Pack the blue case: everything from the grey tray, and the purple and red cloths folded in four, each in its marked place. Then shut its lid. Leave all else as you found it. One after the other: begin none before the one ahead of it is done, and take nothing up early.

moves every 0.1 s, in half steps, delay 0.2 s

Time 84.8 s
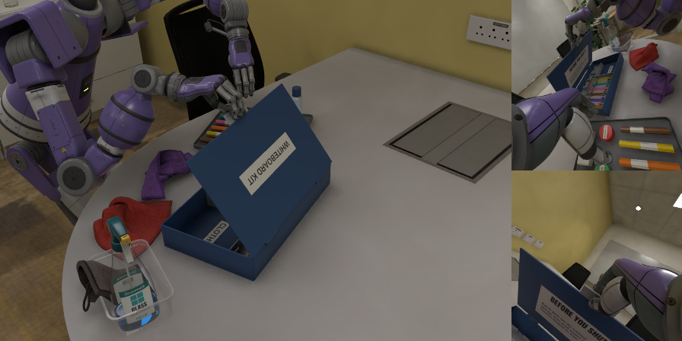C534 R482643520566572478568430478000t518540623i522555625m505552623r488550619e385679513 L480668607500600500479500598073t515497625i521409625m504409625r488408622e445607696

hold
R507492497503506503500t503520491i501490496m500496498
R519486492503512507500t503516493i501492497m500497499r500499500
R532478485507516512500t502514494
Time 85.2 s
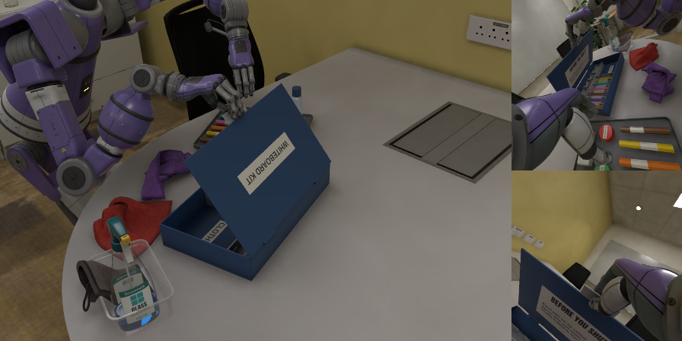C534 R482643520566572478569431478000t517540623i519554625m505553624r488550619e385679513 L480668607500600500479500598073t515497625i521409625m504409625r488408622e445606696

R542472479511518520500t502512495i500493497m500497499
R553468473513518526500t502511496i500494498m500497499
R562466468513516528500m500498499e599424490
R565468466510514522500t502510497i501496499e577420474
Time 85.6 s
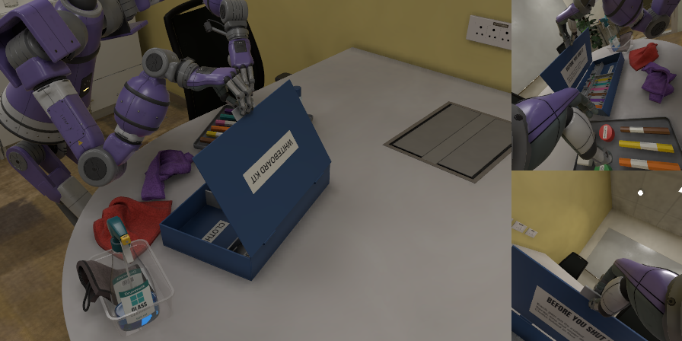C534 R489638516555580476572440466000t517539623i520554625m505553624r488552621e398674516 L479668607500600500479500598073t515497625i521409625m504409625r488408622e445606696

R564472464506510513500e556432481
R564478464503506507500
R565482463503502507500
R564488464505500506500e529446482
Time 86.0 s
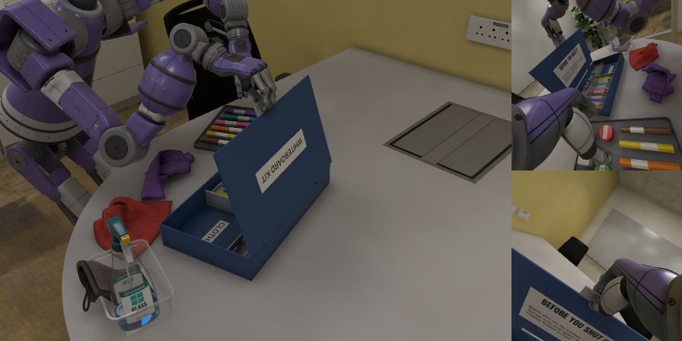C534 R501632509540589477577454456000t516539624i521554625m505554625r487554621e415659513 L480668607500600500479500598073t515497625i521409625m504409625r488408622e445606696

R561492467504500505500t502510497r501495497e522446477
R555496469503500503500
R550498473501500502500
R545500477501500502500
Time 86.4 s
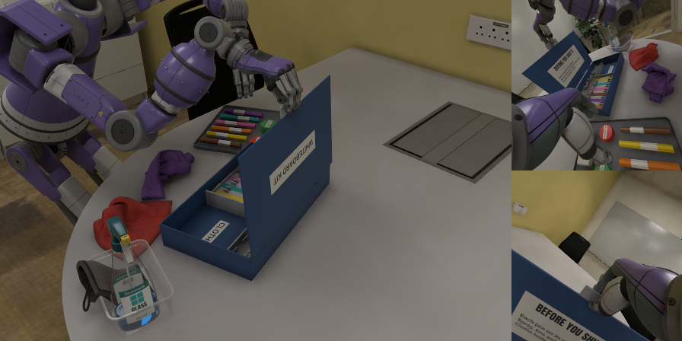C534 R514630502535591480579459454000t516539624i521554625m505554625r487555622e422647511 L480668607500600500479500598073t515497625i521409625m504409625r488408622e445607696

R539502479501500502500
R524502488
hold
hold
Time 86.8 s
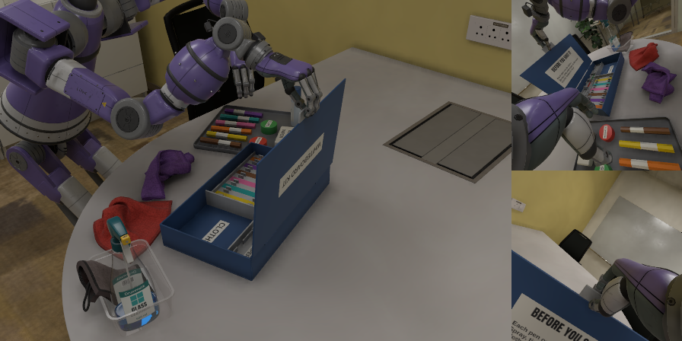C534 R522631497532593482580463454001t516538624i521554625m505554625r488555622e426640512 L480668607500600500479500598073t515497625i521409625m504409625r488408622e445607696

R501498502
R503500500t502508498i499496499m500498499r501496498
R504500499t501503499i500499499m500499499r500499499
R507502497t500499500i500501500m500501500r500501500e500490490
R515504493t500499500m500501500r500501500
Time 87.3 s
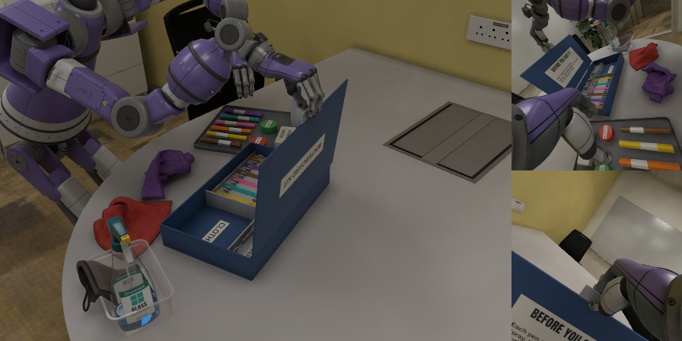C534 R523631497533593482580462454002t516538624i521555626m504555625r488555622e427640512 L480668607500600500479500598073t515497625i521409625m504409625r488408622e445607696

R518504491500500500500
R520506489501500502500t501500500i500501500m500501500 L500500500
R518506491t501498500i500502500m500502500r500502500
R514504492500500503500t500491500i500509500m500508500r500509500
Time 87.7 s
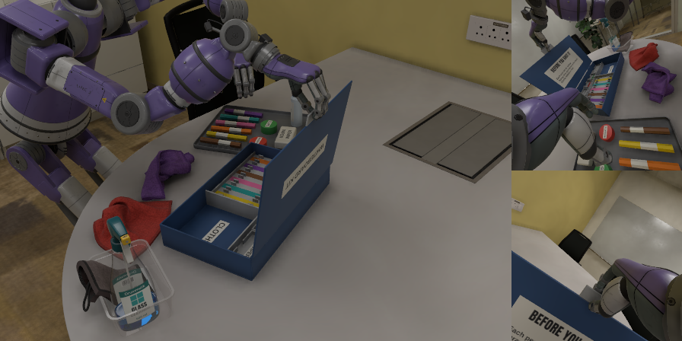C534 R526631495533593482580462454005t515536624i521556626m504556625r488557622e427637511 L480668607500600500479500598073t515497625i521409625m504409625r488408622e445606696

R511504494t500484499i500515499m500513500r500516500
R506500495t499489500i500511500r500510499
Rr500505499
hold
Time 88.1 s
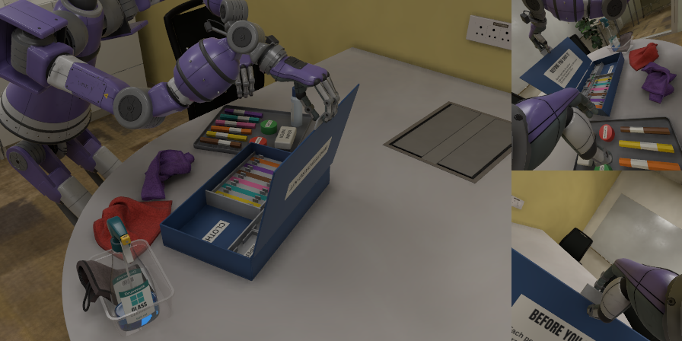C534 R529632494531593482581464454026t516526624i521567625m504566625r488569622e429634512 L480668607500600500479500598073t515497625i521409625m504409625r488408622e445606696

Rt500501500
R500502500t500499500i500501500m500501500r500501500
R503510497500500497500t500499500
R507516497499500496500t500498500i500502500m500503500r500502500
R514518492t500498500i500502500r500502500
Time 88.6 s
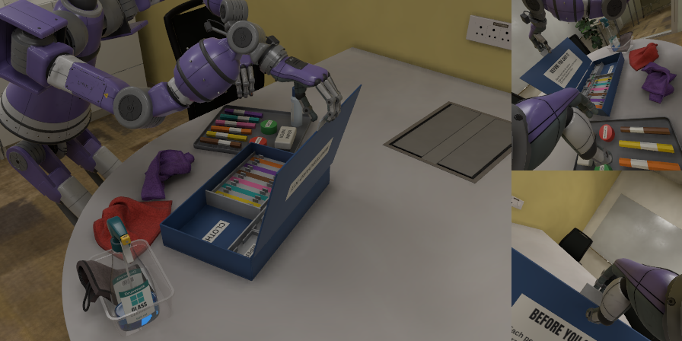C534 R529632493532593482581463454033t515523624i521571626m504570625r488571621e429634512 L480668607500600500479500598073t515497625i521409625m504409625r488408622e445606696

R517516489t500498500i500502500r500502500
R518514491t500497500i500503500m500503500r500503500
R517512492
hold
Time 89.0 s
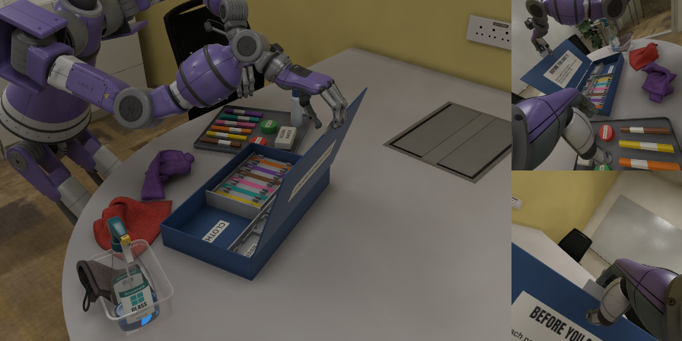C534 R532636492533592481580462454037t515521624i521573626m504573625r488574621e429635512 L480668607500600500479500598073t515497625i521409625m504409625r488408622e445606696

hold
hold
R499500498501502502500
hold
hold
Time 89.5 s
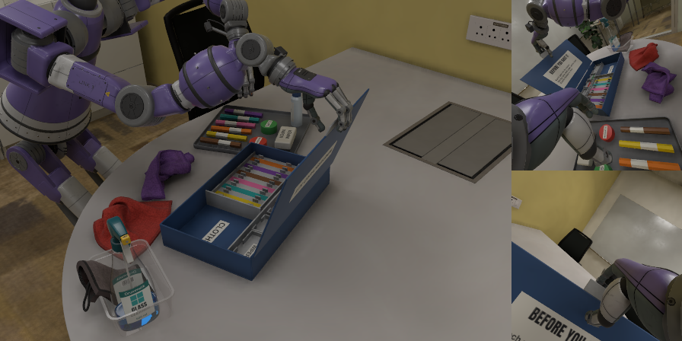C534 R534637491533592481580462454041t515519624i521575626m504575625r487576621e430633513 L480668607500600500479500598073t515497625i521409625m504409625r488408622e445606696

R504482499t500498500i500501500m500501500r500501500
R503464497498498501500i500502500m500502500r500502500
R485454497500496503500t500496500i500504500m500504500r500504500
R460462498502494506500t500498500i500502500m500502500r500502500
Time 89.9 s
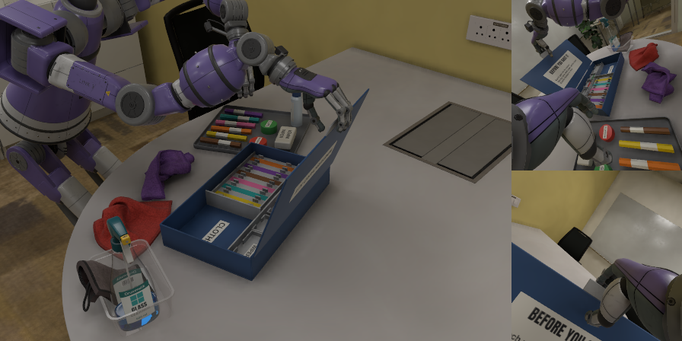C534 R534636491532593482580463453042t515519624i521575626m504575625r487576621e430632513 L480668607500600500479500598073t515497625i521409625m504409625r488408622e445606696

R435478498505492506500t500495500i500504500m500504500r500505500
R417498502505490509500t500498500i500502500m500502500r500502500
R409510501506490511500t500494500i500506500m500505500r500505500
R407512503506490511500t500498500i500502500m500502500r500501500
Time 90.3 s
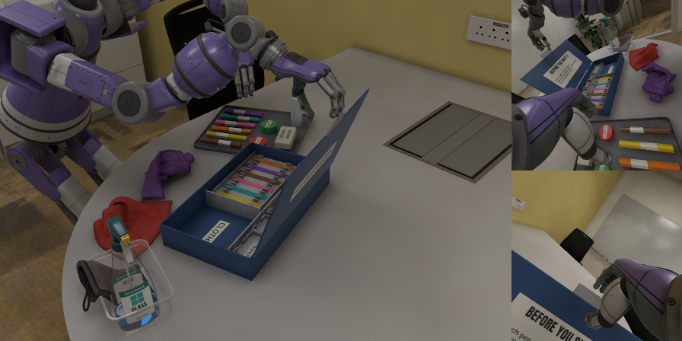C534 R527628490530594484583466456049t515515624i521579626m504579625r487579621e429632510 L480668607500600500479500598073t515497625i521409625m504409625r488408622e445606696

R411520497505488509500t500495500i500505500m500505500r500505500
R414528489503486510500t501498500i500502500m500502500r500502500e445538460
R419538483503486510500t501496500i500504500m500504500r500504500
R423544477503486510500i500502500m500502500
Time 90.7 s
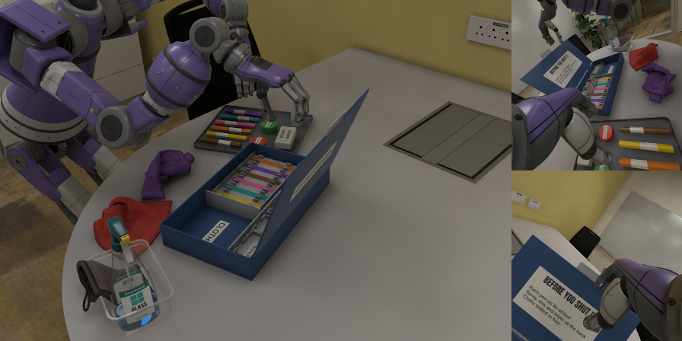C534 R507631491526596489588472462057t514511624i521583626m504583625r487583621e419642502 L480668607500600500479500598073t515497625i521409625m504409625r488408622e445606696

R425550473503484510500t500497500i500502500m500503500r500503500
R426548472503484510500t500497500i500502500
R425548473503484510500m500502500r500502500
R426548475502484509500t500498500i500502500m500502500r500502500
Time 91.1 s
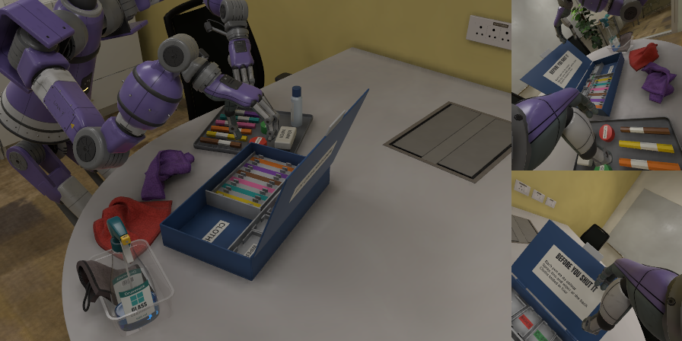C534 R491639486520598493593478471064t515507624i521587626m504587625r487587621e406650495 L480668607500600500479500598073t515497625i521409625m504409625r488408622e445606696

R426548475502484509500
R426546475503484507500t500498500i500502500m500502500r500502500
R426546475503484507500
R429548475502484509500
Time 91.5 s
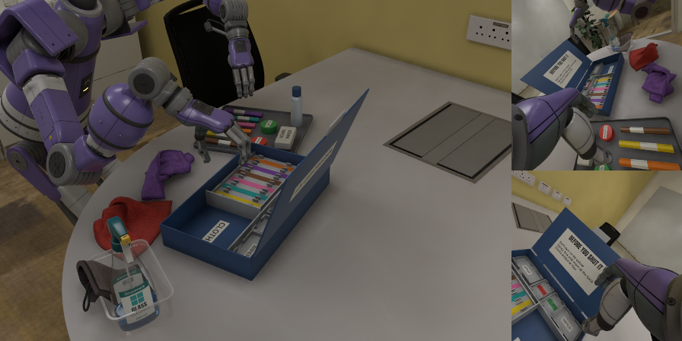C534 R475650481515599496597484482069t515505624i521589626m504589625r487589621e391657490 L480668607500600500479500598073t515497625i521409625m504409625r488408622e445606696

R443538479502488509500m500501500r500501500
R458528485502492506500
R478514492
R493506498500498503500
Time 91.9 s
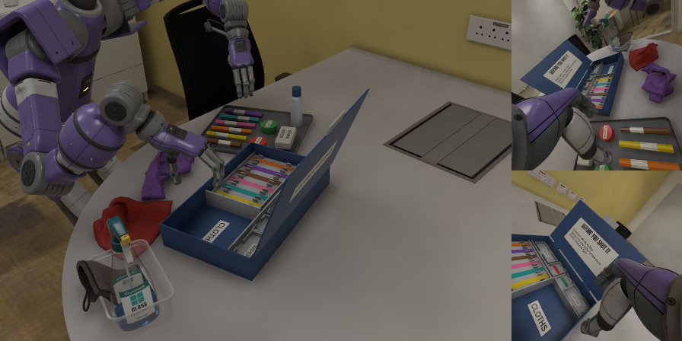C534 R460659476510599499599490493072t515503624i521590626m504590625r487591621e376661487 L479668607500600500479500598073t515497625i521409625m504409625r488408622e445606696

hold
hold
L497506503500504500500t500499500i500501500m500502500r499502500
L494514505500508500500t500497500i500502500r499505500
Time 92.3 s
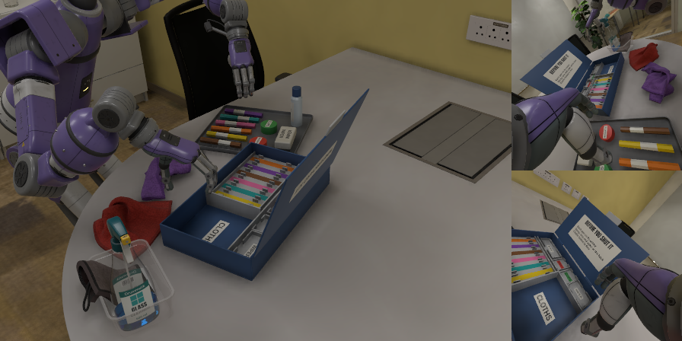C534 R458661475509600499599491495072t515503624i521590626m504591625r487591621e374661487 L480668607500600500479500598073t515497625i521409625m504409625r488408622e445606696

L490524510500510500500t500499500m500502500r500502500
L487530513500514500500t500497500i500504500m500505500r500505500
L486532514500516500500t500497500i500505500m500505500r500504500
L486532514500516500500m500505500r500505500
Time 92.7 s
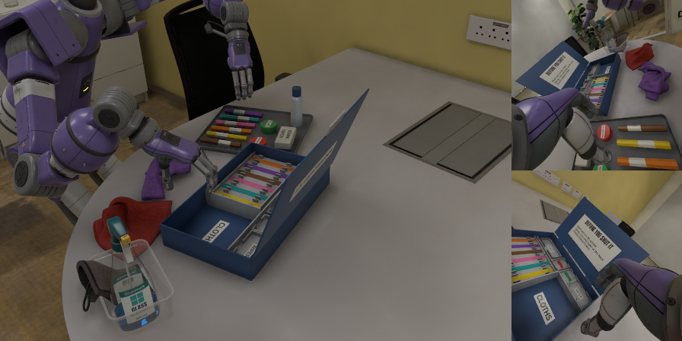C534 R458661475508600499600492495072t515503624i521590626m504591625r487591621e374661487 L478671608500600500484500599069t515495625i521411625m504411625r487412622e444607697

L487532513500516500500t500497500i500505500m500505500r500505500
L487532513500516500500t500497500i500505500m500505500r500505500
L486532514500516500500t500496500i500505500m500505500r500505500
L486532514500516500500t500494500i500505500m500505500r500505500
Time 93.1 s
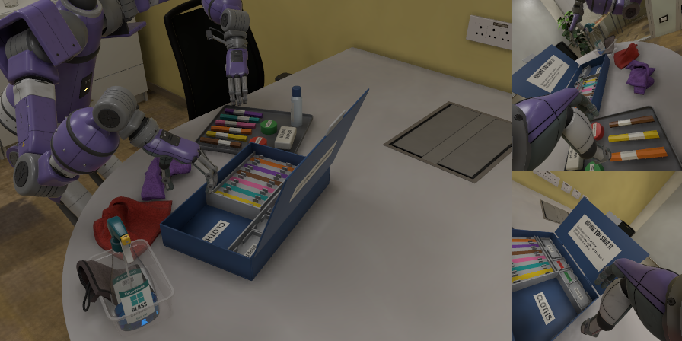C534 R458661475508600499600492495072t515503624i521590626m504591625r487591621e374661487 L476678611500600500495500600061t515492625i521416625m504417625r487417622e443610698

L486532514500516500500t500496500i500505500m500505500r500504500
L487532513500516500500t500494500i500505500m500505500r500505500
L487532513500516500500i500505500m500505500r500504500
L486534514500516500500t500494500i500505500m500505500r500505500
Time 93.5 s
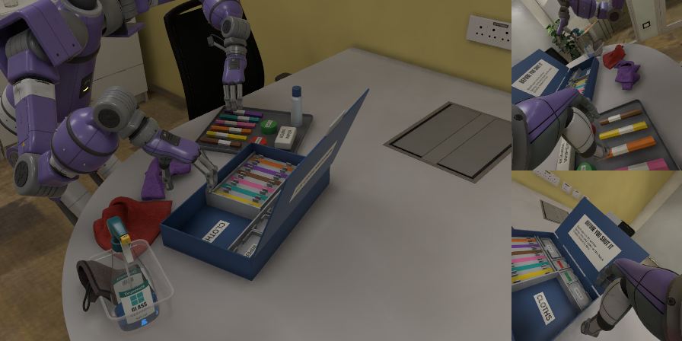C534 R458661475508600499600492495072t515503624i521590626m504591625r487591621e374661487 L473684614500600500507500600049t515487625i521423625m504423625r487423622e443612698

L486534514500516500500t500495500i500505500m500504500r500504500
L486538514500516500500t500495500i500505500m500504500r500505500
L489550512500514500500t500495500m500503500
L491564508500510500500t500495500e516516485
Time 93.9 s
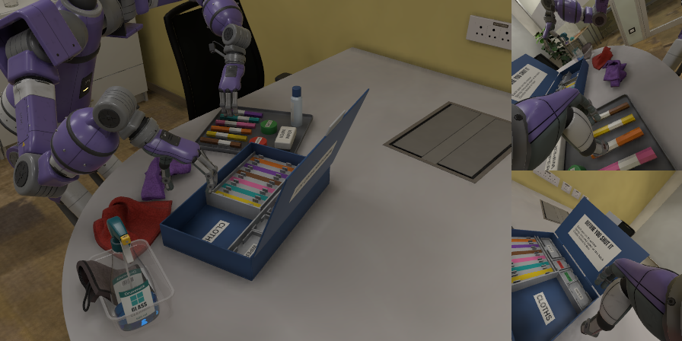C534 R458661475508600499600492495072t515503624i521590626m504591625r487591621e374661487 L470691616500600500519500598037t515481625i521429626m504429625r487428622e443615698

L495560504500506500500t500494499i500504500m500502500
L498548501t500498500i501500500m500501500
L500526500
Li500498500
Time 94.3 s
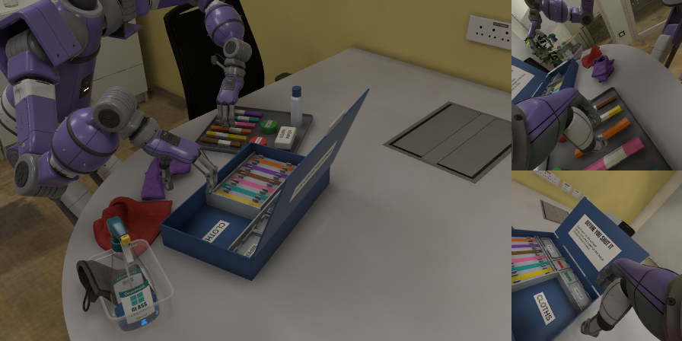C534 R458661475508600499600492495072t515503624i521590626m504591625r487591621e374661487 L468703618500600500526500596028t515475625i521433626m504432625r487432622e445618696

hold
hold
L500502500
L500506500
L500508500
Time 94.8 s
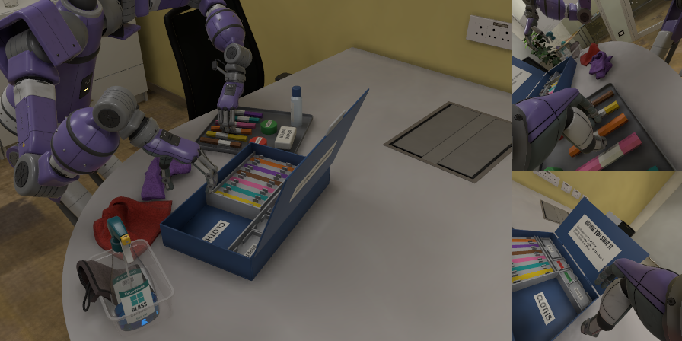C534 R458661475508600499599492495072t515503624i521590626m504591625r487591621e374661487 L468706618500600500527500596027t515475625i521432625m504433625r487432622e446619695

L500508500
L500508500
L500500500m500499500
hold
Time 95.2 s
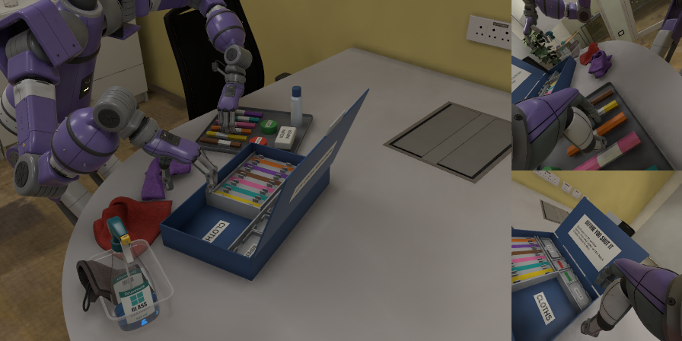C534 R458661475508600499600492495072t515503624i521590626m504591625r487591621e374661487 L468708618500600499527500596027t515475625i521432625m504433625r487432622e446620694

hold
hold
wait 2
L501500502496500501500t500499500
L500502503491500502500t500498500i500501500r500501500
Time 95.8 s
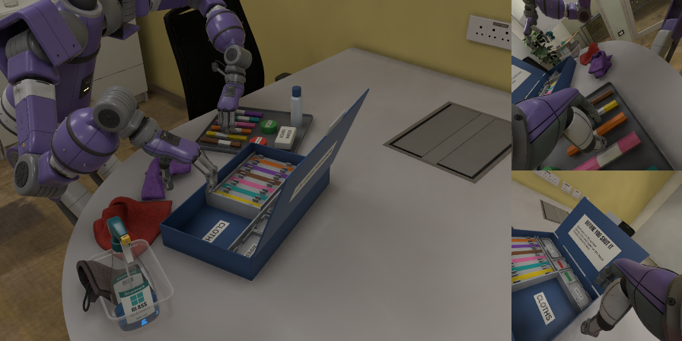C534 R458661475508600499600492495072t515503624i521590626m504591625r487591621e374661487 L468708618500600499526501596028t515475625i521432625m504432625r487432622e446620694

L499502506485500504500t500499500m500501500
L501502504482500507500t500499500m500499500
L503504503482500507500m500501500
L501506502485500504500
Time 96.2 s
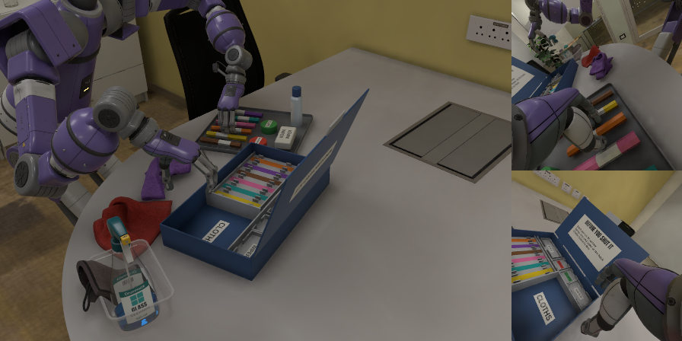C534 R458661475508600499600492495072t515503624i521590626m504591625r487591621e374661487 L468708618499600494527506596026t515473625i521433625m504432625r487432622e445621696

L501504502
hold
hold
hold
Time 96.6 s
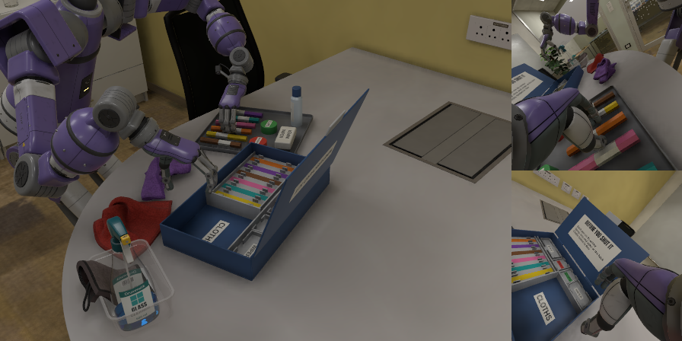C534 R458661475508600499599492495072t515503624i521590626m504591625r487591621e374661487 L468708619496599484526517595025t515473625i521433625m504433625r487433622e443624697

Lt500495500i500505500m500505500r500505500
hold
Lt500495500i500506500m500505500r500505500
Lt500495500i500506500m500505500r500505500
Lt500495500i500506500m500505500r500505500
Lt500498499i500502499m499500500r500506500
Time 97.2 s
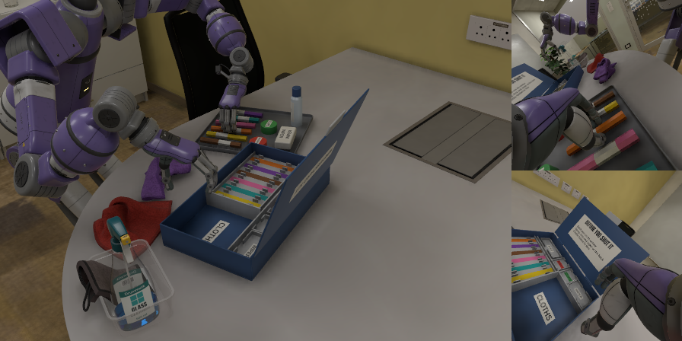C534 R458661475508600499600492495072t515503624i521590626m504591625r487591621e374661487 L468708619496599484526517595016t515469625i521438626m504438625r487437622e443624697

Lt500493497i500504498m500501499
Lt501487495i500506497m500502498
Lt501484495i500508497m501503498
Lr500503499
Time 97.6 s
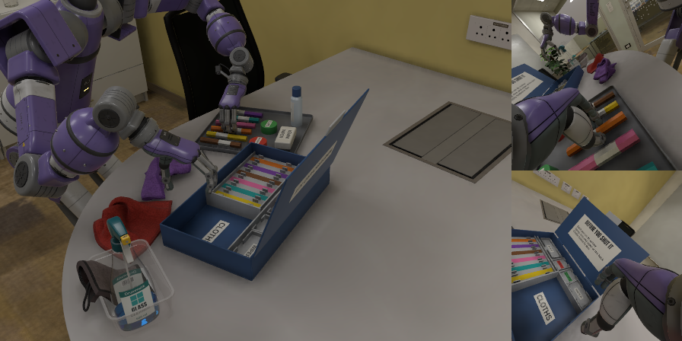C534 R458661475508600499600492495072t515503624i521590626m504591625r487591621e374661487 L468708619496599484526517595014t515468625i521440626m504439625r487443622e443624697

Lm500503499
Lt501486496
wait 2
L498484501
L498464501
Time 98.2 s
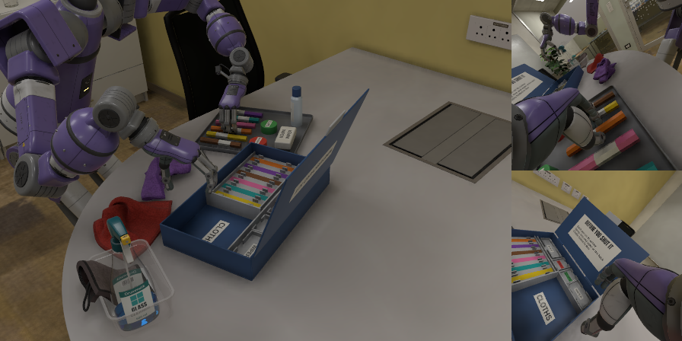C534 R458661475508600499600492495072t515503624i521590626m504591625r487591621e374661487 L468708619496599484526517595012t516467624i521440625m504440625r487443622e443624697

L500438500i499509498m500503499r501503499
L501424494
L511428476506502498500
L522442454512506496500e534474475
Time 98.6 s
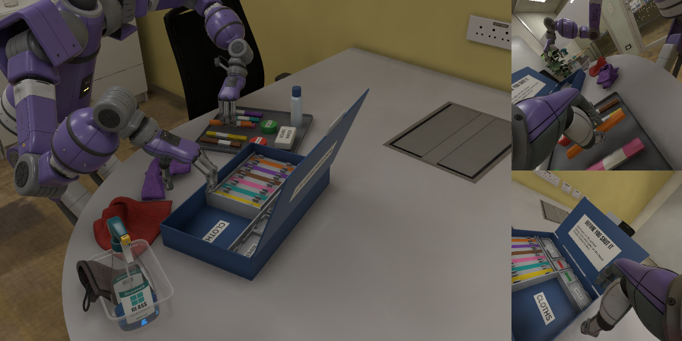C534 R458661475508600499600492495072t515503624i521590626m504591625r487591621e374661487 L468699619496599484526517595010t516465624i521440626m504441625r487444622e441621699

L533466435516508495500
L538484423519508492500
L540494419519508492500
L540494419519510492500
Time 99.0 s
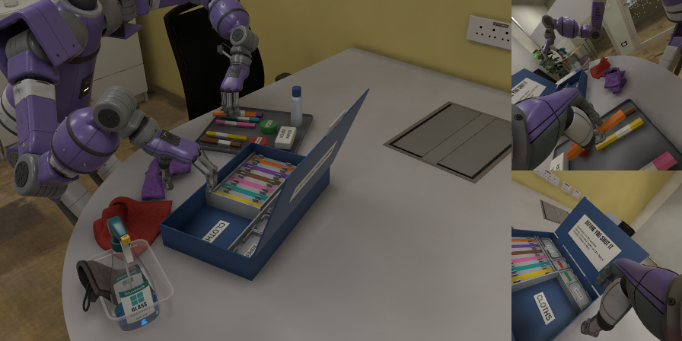C534 R458661475508600499600492495072t515503624i521590626m504591625r487591621e374661487 L473689609498600493531508595010t516466624i521440626m504441624r488444622e446616695

L540494419519510492500
L539496418520510489500e556478394
L539496420520508489500
L540494419520510489500
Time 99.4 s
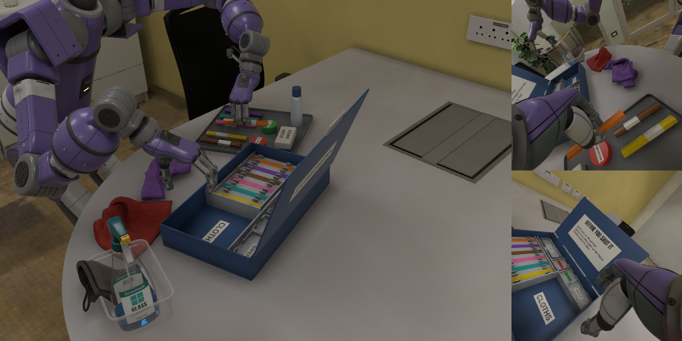C534 R458661475508600499600492495072t515503624i521590626m504591625r487591621e374661487 L482688592504600507537492593010t516466624i521440626m504441624r488444622e461614676

L540496422518510491500
L539496420518510491500
L539496420521508491500
L539498420521508491500t499487496i500509497m500501500r500503499e501498373
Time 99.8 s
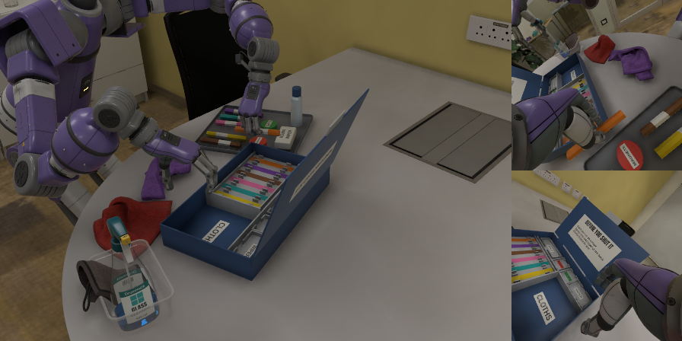C534 R458661475508600499600492495072t515503624i521590626m504591625r487591621e374661487 L490687576511597520542477588010t516466624i521440626m504441624r488444622e469611653

L533516430517508492500e492510384
L528536442512508493500
L518546468506504495500
L507544489
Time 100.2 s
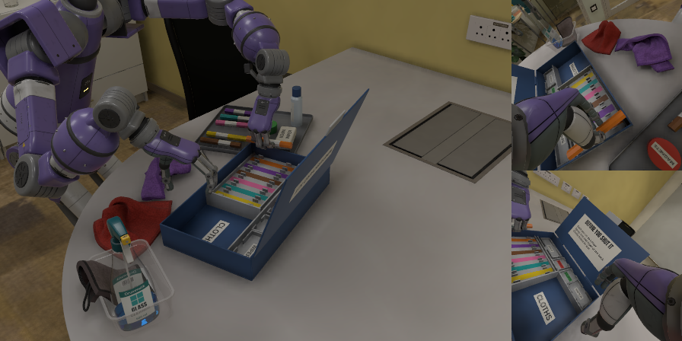C534 R458661475508600499600492495072t515503624i521590626m504591625r487591621e374661487 L498689561517593533546463581010t516466624i521440626m504441625r487444622e470612627

L503526500500500497500
L500510500
hold
Lt500487496i499511496m501503499
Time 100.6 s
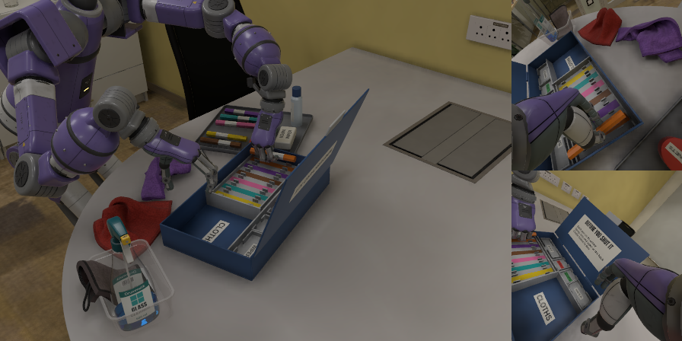C534 R458661475508600499600492495072t515503624i521590626m504591625r487591621e374661487 L500696559520592534546460579010t516466624i521441626m504441625r487445622e468618619

hold
L500504500499502498500
L498506501497504497500
L497510500498504494500
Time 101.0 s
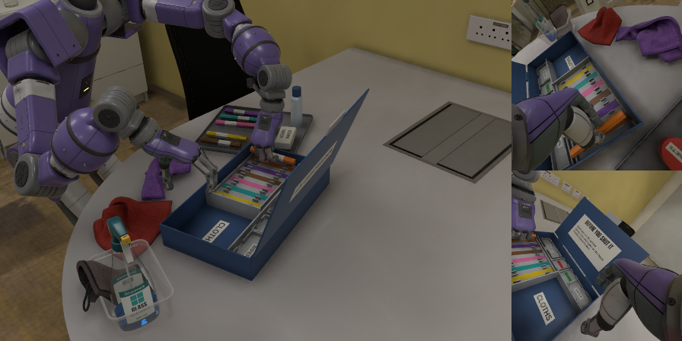C534 R458661475508600499600492495072t515503624i521590626m504591625r487591621e374661487 L500696559520592534546460579009t515465624i521441626m505441625r487446621e468618619

L497510500497506493500
L497512500
L500512500497504497500
L499512498
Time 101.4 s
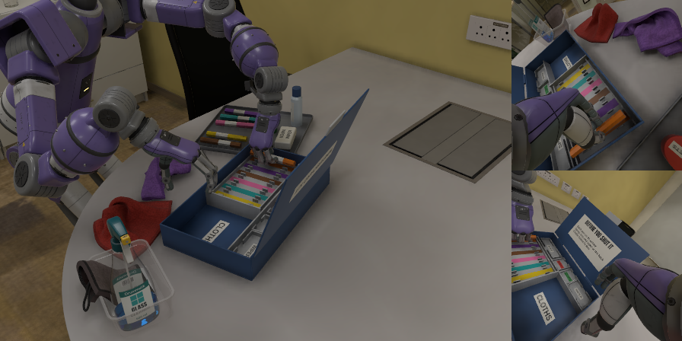C534 R458661475508600499600492495072t515503624i521590626m504591625r487591621e374661487 L499698559525591532547460578009t515465624i521441626m505441625r487446621e469618620

L500510500
L500508500
L500504500
hold
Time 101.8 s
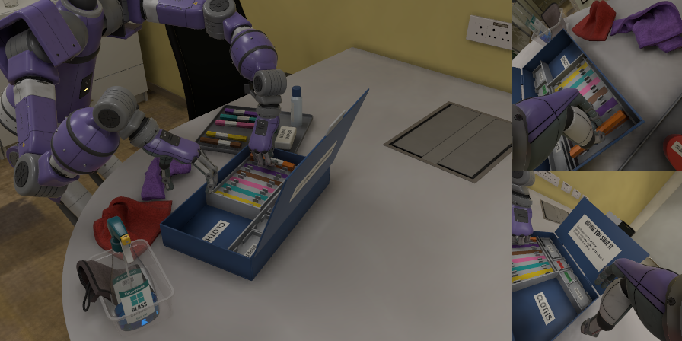C534 R458661475508600499600492495072t515503624i521590626m504591625r487591621e374661487 L499700558526591531548460578009t515465624i521441626m505441625r487446621e469620621

Lt502486496
hold
Lt501490497i500507498m500502500
Lt500497499i500503499m500501500r500501500
Lt499500500i499500500m500500499r500499500
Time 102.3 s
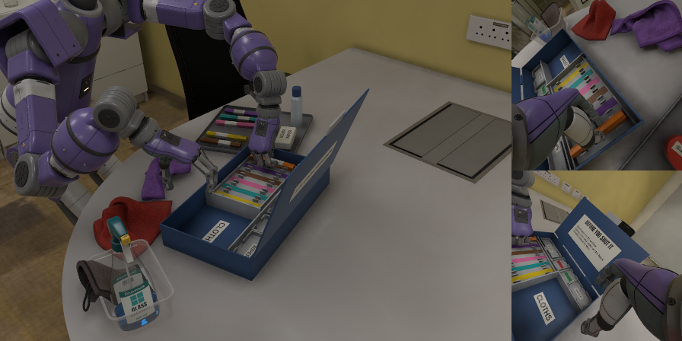C534 R458661475508600499600492495072t515503624i521590626m504591625r487591621e374661487 L499701558526591531548460578009t515465624i521441626m505441625r487446621e468620621

L499500498t500501500i500499500m500499500
L497500497t500501500i500498500m500498500r500497500
Lt500502500i500498500m500497500r500497500
Lt500503500i500496500m500496500r500493500
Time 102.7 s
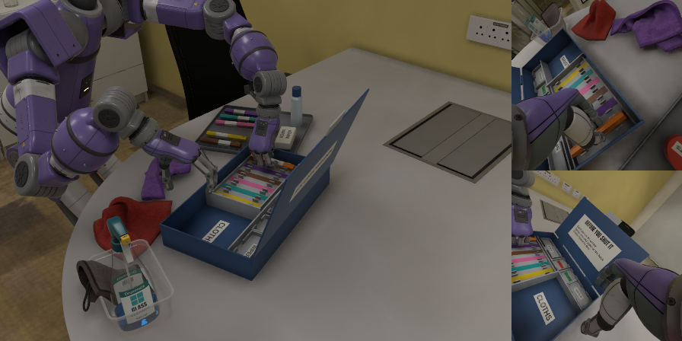C534 R458661475508600499600492495072t515503624i521590626m504591625r487591621e374661487 L499701558526591531548460578012t515467625i521440626m505441625r487445621e468620621

Lr500492500
hold
hold
Lm499500500
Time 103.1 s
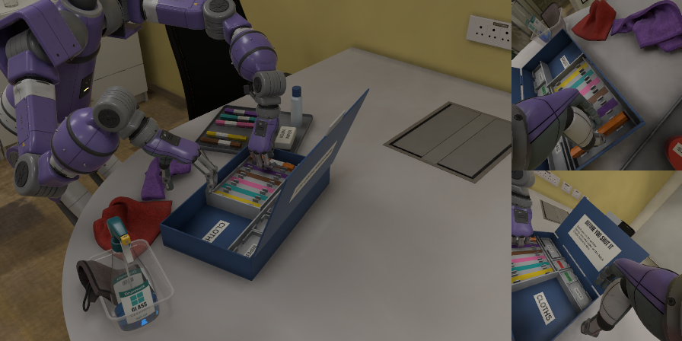C534 R458661475508600499600492495072t515503624i521590626m504591625r487591621e374661487 L499701558526591531548460578018t515469625i521437626m505437625r487439621e468620620

L500498500
L500482500
L498462501e505470509
L487444513497498503500e509454531
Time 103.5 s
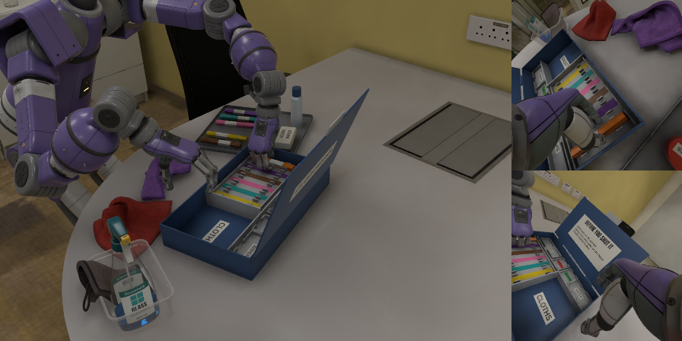C534 R458661475508600499600492495072t515503624i521590626m504591625r487591621e374661487 L499700558526591531548460578019t515470625i521436626m504436625r487436621e468620620

L471442528494494505500t500501500m500499500r500499500
L456462548488492510500
L446490564486490514500i500499500
L439504572484490515500t500501500m500499500
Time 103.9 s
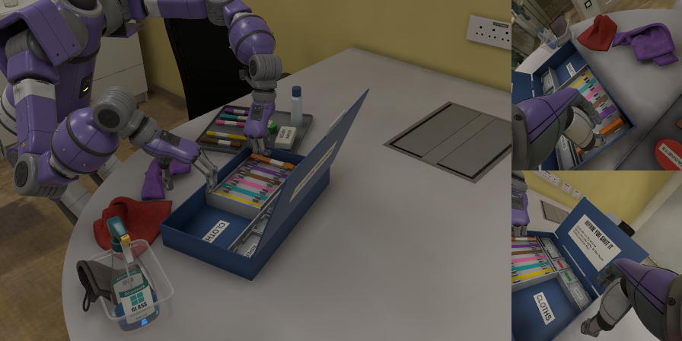C534 R458661475508600499599492495072t515503624i521590626m504591625r487591621e374661487 L495689562524593528547463580019t515470625i521436626m504436625r487435621e470612627

L439506572484490515500r500499500e491500610
L438506573483490517500e484502605
L439506572483490517500t500501500i500499500m500499500
L439506572484488515500
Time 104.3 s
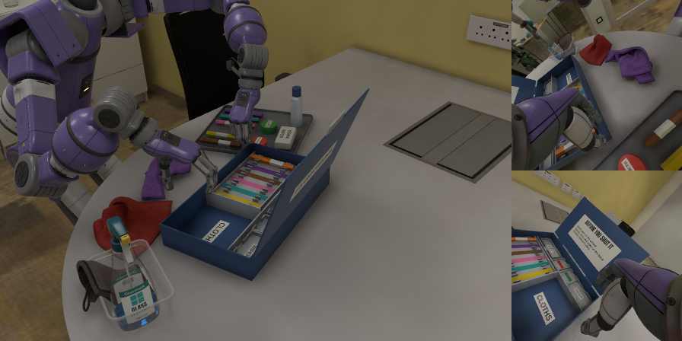C534 R458661475508600499600492495072t515503624i521590626m504591625r487591621e374661487 L482690576513598518544478587021t515471625i521435626m504435625r487434621e470611650

L439508572484488515500t500501500m500499500r500499500
L439508572484490515500
L443514569484490515500e451516586
L457540552489494512500
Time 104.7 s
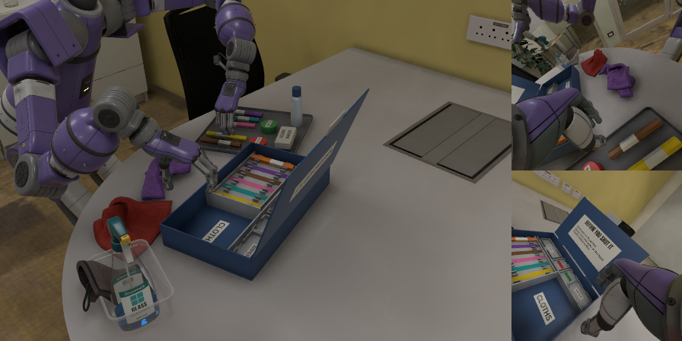C534 R458661475508600499599492495072t515503624i521590626m504591625r487591621e374661487 L469691590501600506538494592023t514472625i521434626m504434625r487433621e463613671

L474566531493496508500
L489568512
L498554504
L500538500
